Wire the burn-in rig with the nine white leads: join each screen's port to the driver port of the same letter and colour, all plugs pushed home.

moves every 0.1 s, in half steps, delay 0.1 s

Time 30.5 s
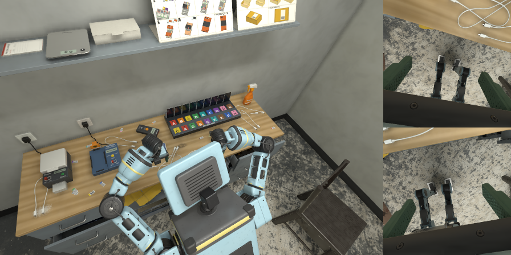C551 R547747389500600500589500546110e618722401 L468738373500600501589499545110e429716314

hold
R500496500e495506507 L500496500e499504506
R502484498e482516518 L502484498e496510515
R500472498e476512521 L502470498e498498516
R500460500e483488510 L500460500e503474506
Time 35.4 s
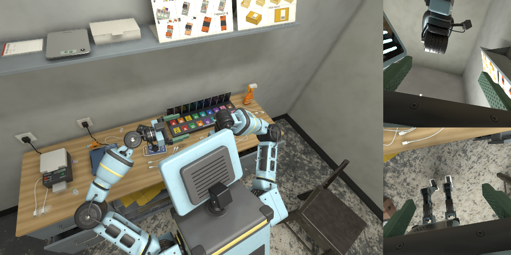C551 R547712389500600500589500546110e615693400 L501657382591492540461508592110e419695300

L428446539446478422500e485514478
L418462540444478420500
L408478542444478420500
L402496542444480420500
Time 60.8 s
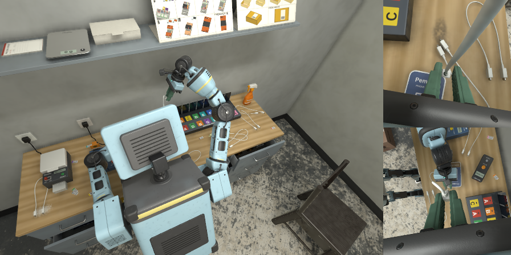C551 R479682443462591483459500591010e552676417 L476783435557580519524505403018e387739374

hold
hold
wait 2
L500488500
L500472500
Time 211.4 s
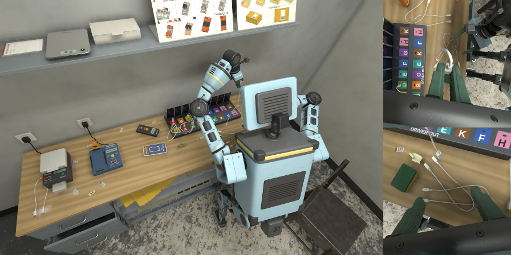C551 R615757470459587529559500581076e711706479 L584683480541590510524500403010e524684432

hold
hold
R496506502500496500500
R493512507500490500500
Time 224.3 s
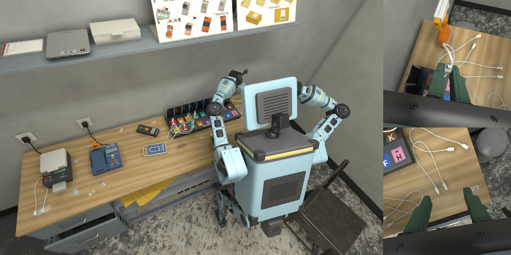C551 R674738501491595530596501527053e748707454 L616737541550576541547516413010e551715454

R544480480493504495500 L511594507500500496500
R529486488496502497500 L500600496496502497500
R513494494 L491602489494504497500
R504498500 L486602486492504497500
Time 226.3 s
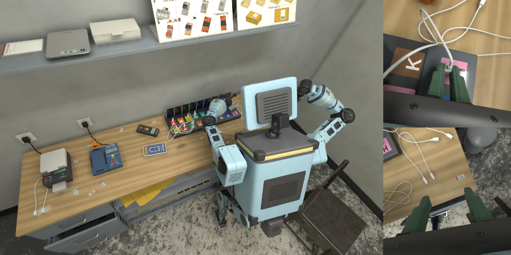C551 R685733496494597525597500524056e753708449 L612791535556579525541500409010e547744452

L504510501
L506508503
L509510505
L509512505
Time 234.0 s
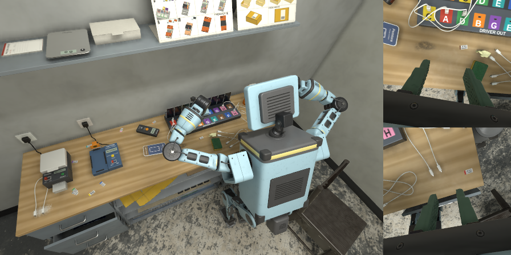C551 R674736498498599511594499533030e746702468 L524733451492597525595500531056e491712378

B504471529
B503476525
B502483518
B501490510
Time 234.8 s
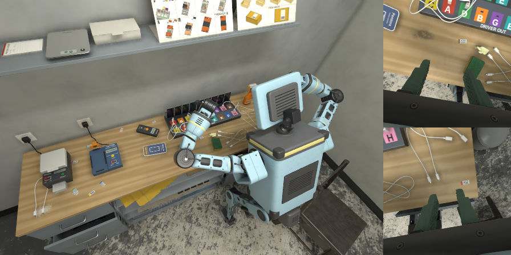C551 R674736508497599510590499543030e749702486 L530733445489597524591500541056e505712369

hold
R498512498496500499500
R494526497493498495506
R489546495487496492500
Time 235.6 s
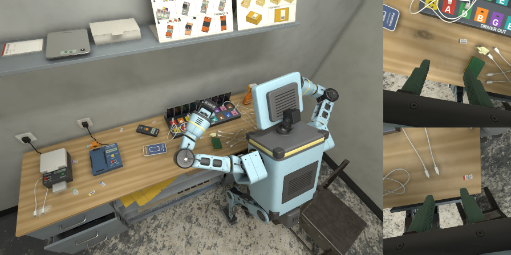C551 R671751506504600496589498546043e744706491 L530733445489597524591500541056e504712369

R476600487472494485505e448532533
R478598487472494487500e447540531
R480596488474496487503e449542529
R485590492481496490500
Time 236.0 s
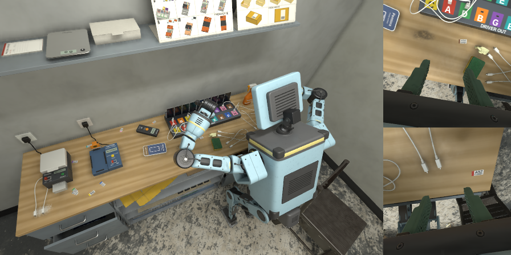C551 R666772503516595475586499550055e732713498 L530733445489597524591500541056e504712369

R489580493487496494500
R496564497494498497500
R498548498496500499500
R498534500
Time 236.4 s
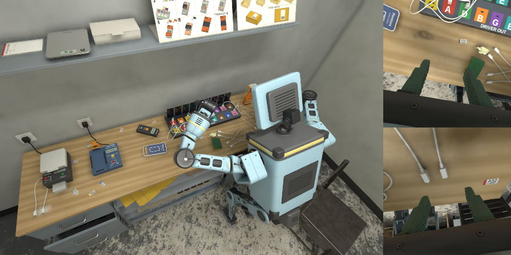C551 R664790501522591464585500553058e724722502 L530733445489597524591500541056e504712369

R500522500
R500510500
hold
hold
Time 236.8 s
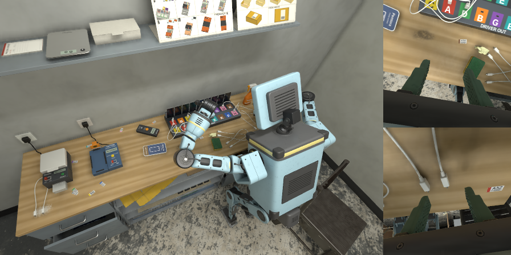C551 R663795501522590464585500552058e723725502 L530733445489597524591500541056e504712369

hold
R500502500502500500493
R502508498502500500474
R503516496500498500500
R503520496500498500483e498502500
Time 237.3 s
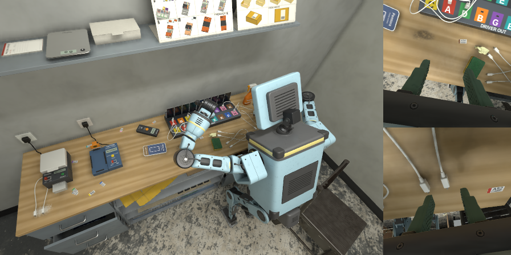C551 R663796501522591464585500552037e723725502 L530733445489597524591500541056e504712369

R501520496500498500500
R502518498
R502518498
R500514500
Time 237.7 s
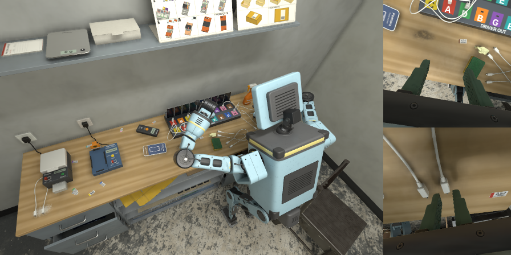C551 R664800500523591464584500554020e723726502 L530733445489597524591500541056e504712369

R500516500
R500520500
R500518500
R500514500
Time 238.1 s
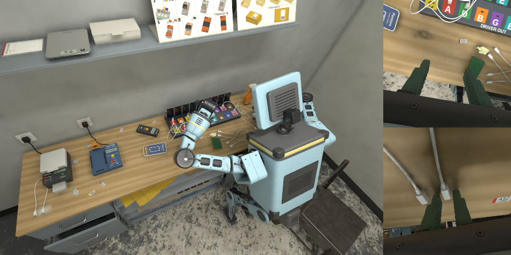C551 R664804500523591465584500554020e722728502 L530733445489597524591500541056e504712369

R500510500
R500506500
R500506500
hold
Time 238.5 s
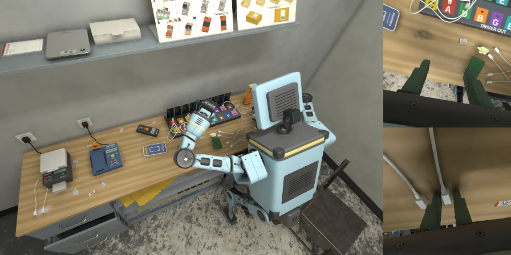C551 R664806500523591465584499554020e722729502 L530733445489597524591500541056e504712369

hold
R500506500500500502480
hold
hold
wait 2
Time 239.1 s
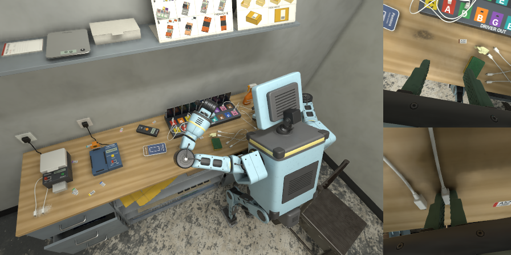C551 R665806501523591465584499554010e722729502 L531733445489597524591500541056e505712369

hold
R498500498
R498490498
R498470498500498502500
R498448500500496502500
R498432500499494504500e512466497
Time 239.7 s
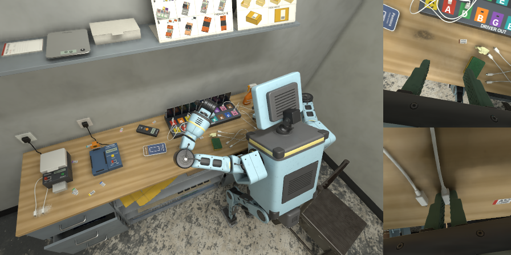C551 R664803500522591465584500554010e723728502 L530733445489597524591500541056e504712369

R496422502497492508500e517460494
R496420502498486514500
R494420503498482518500
R494424503498482518500
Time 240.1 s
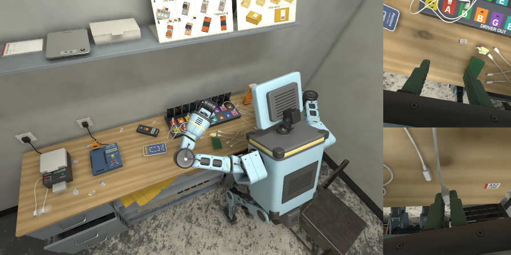C551 R663787501518592466580507560010e727721501 L530733445489597524591500541056e504712369

R492424503498482518500
R492426503498480518500e515472490 Le500500498
R493426505500480520500
R493426505500480520500
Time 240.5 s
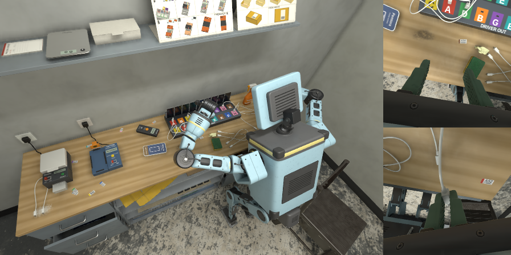C551 R662770501510594467569518571010e731715499 L530733445489597524591500541056e505712369

R493424505500480520500
R494426503502480518500
R492426503502480518500e507472491
R492426503502480518500
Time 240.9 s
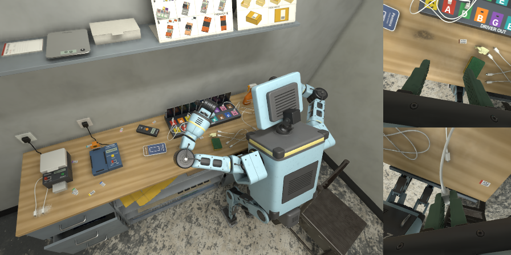C551 R660754502501595469554526580010e734711497 L530733445489597524591500541056e505712369

R491426505502480520500
R489428505504478520500
R487428506504480520500
R483426506504480518500
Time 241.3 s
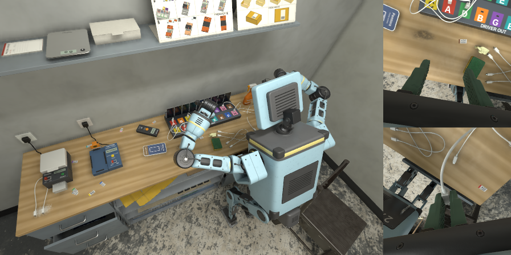C551 R658737503491595470536531588010e734706496 L530733445489597524591500541056e505712369

R481426508506478517500
R481428508506478519500e483472496
R479430509506480519500
R479430509508480519500
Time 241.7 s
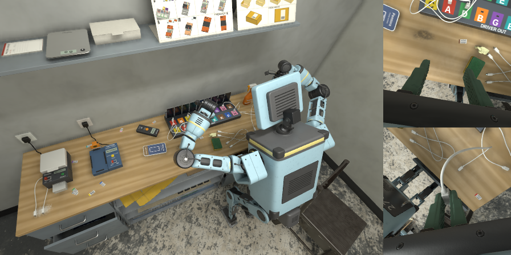C551 R654721505483594472517531594010e730701495 L530733445489597524591500541056e505712369

R479428509508480519500
R479428509508480517500
R479428509508480517500
R479428509510480519500e471468494
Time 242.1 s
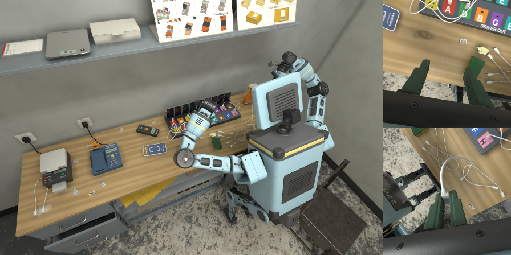C551 R650705507474593474498526597010e724696495 L530733445489597524591500541056e505712369

R479430511510480519500e471466492
R479430509510480519500e467468492
R479430509512480519500e463470493
R479428509512480517500e460468487
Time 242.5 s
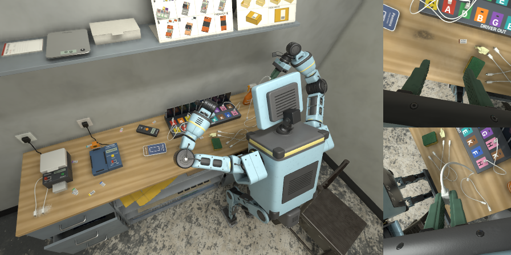C551 R645690509465591476480517596010e717689494 L530733445489597524591500541056e505712369

R479430509512482517500e458464485
R481438508512484515500e462468483
R485448508510486513500e469468480
R491462505507490509500e480474482
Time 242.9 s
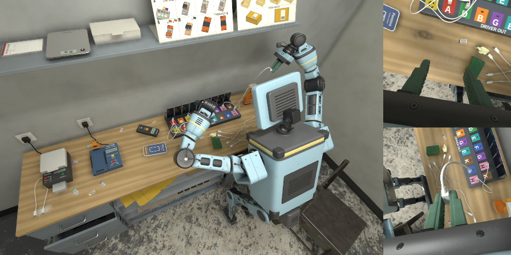C551 R641674511457588479464505593010e708681491 L530733445489597524591500541056e505712369

R494476503505494507500e488482487
R496488502e495490493
hold
hold
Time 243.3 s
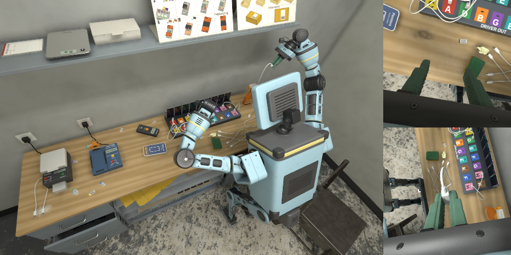C551 R639669512454586479459500591010e705677488 L530733445489597524591500541056e505712369

hold
hold
hold
hold
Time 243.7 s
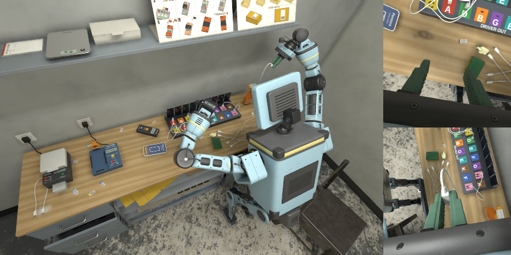C551 R639668512454586480459500591010e705677488 L530733445489597524591500541056e505712369

hold
hold
hold
hold
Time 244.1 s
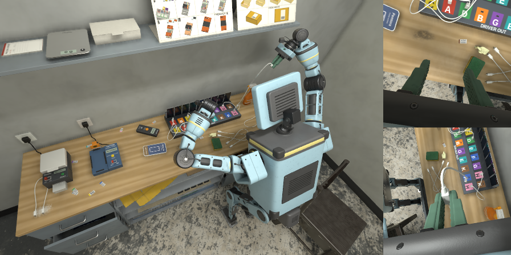C551 R639669512454586480459500591010e705677488 L530733445489597524591500541056e505712369

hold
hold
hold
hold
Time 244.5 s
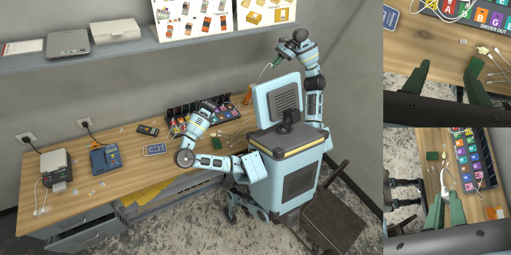C551 R639669512454586480459500591010e705677488 L530733445489597524591500541056e505712369

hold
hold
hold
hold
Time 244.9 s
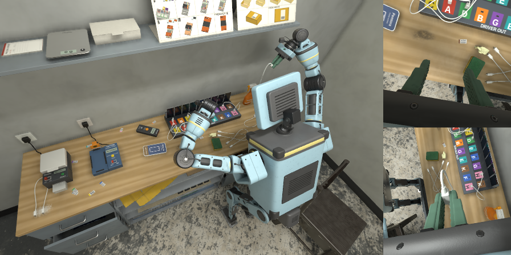C551 R639669512454586480459500591010e705677488 L530733445489597524591500541056e505712369

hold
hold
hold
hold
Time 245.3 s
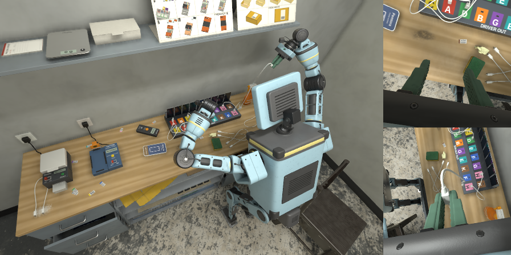C551 R639669512454586480459500591010e705677488 L530733445489597524591500541056e505712369

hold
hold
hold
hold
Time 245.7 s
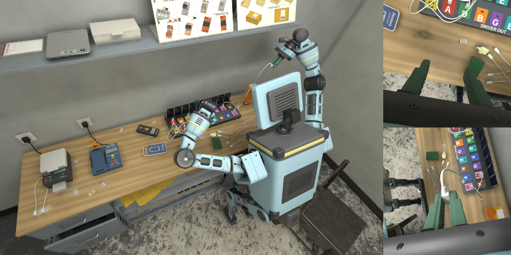C551 R639669512454586480459500591010e705677488 L530733445489597524591500541056e505712369

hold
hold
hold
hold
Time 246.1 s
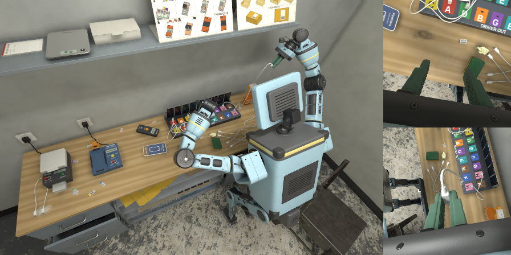C551 R639669512454586480459500591010e705677488 L530733445489597524591500541056e505712369

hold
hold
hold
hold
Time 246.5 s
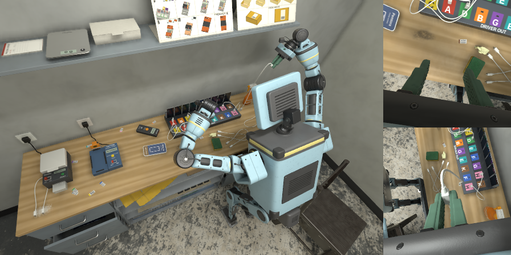C551 R639669512454586480459500591010e705677488 L530733445489597524591500541056e505712369

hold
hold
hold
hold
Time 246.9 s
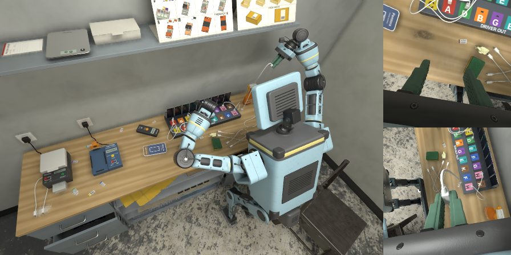C551 R639669512454586480459500591010e705677488 L530733445489597524591500541056e505712369

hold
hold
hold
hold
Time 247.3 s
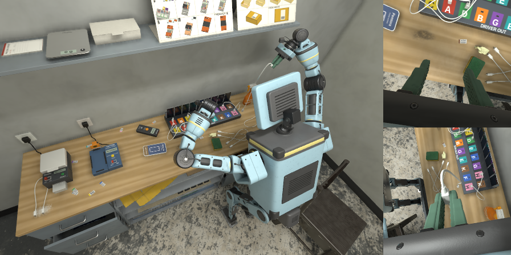C551 R639669512454586480459500591010e705677488 L530733445489597524591500541056e505712369

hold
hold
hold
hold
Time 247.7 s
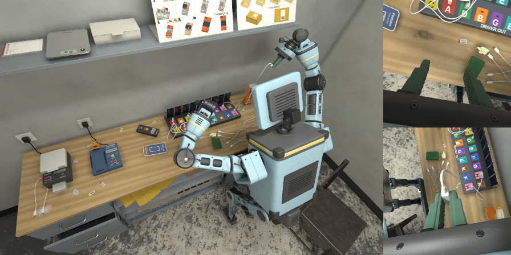C551 R639669512454586480459500591010e705677488 L530733445489597524591500541056e505712369

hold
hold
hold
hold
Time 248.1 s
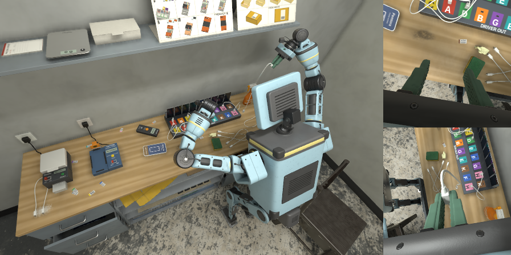C551 R639669512454586480459500591010e705677488 L530733445489597524591500541056e505712369

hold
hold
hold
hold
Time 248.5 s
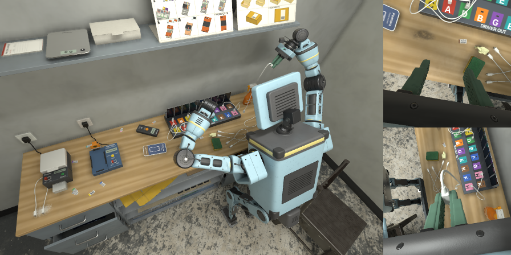C551 R639669512454586480459500591010e705677488 L530733445489597524591500541056e505712369

L511502505500502500500
L524506511502506500500
L541512519504510500500
L558516525504512498504
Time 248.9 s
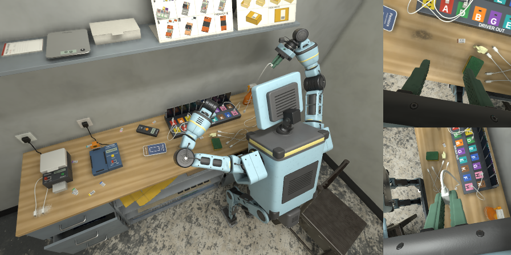C551 R639669512454586480459500591010e705677488 L533734446490596524592500539056e505711370

L575520533504516498500
L586522540506520499500
L590524541506522499500
L592524541506522497505e515486569
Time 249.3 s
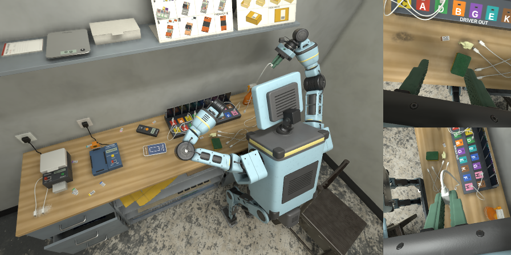C551 R639669512454586480459500591010e705677488 L548738453494596529596498527060e505710381

L592524541508520497500e516486566
L592524541510520499500
L592526541508520499500
L592524541508522499504
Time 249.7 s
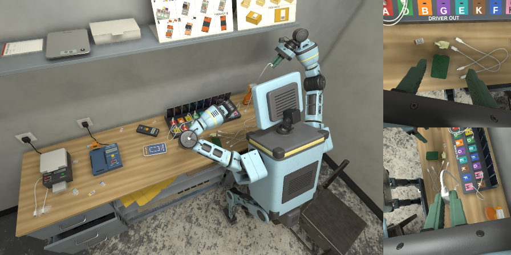C551 R639669512454586480459500591010e705677488 L569743462500594534599496512065e510707396

L590524541508522501500e538494578
L590524541510520501500e542496575
L592524541510520501500e550500578
L592524541510520501505e552502574
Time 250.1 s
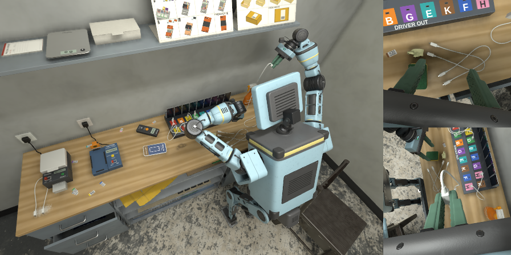C551 R639669512454586479459500591010e704677488 L589749471505592540600497496069e518706414

L592524541510520501500
L588524539510520501500
L579520536508518501500
L564516530508514501500
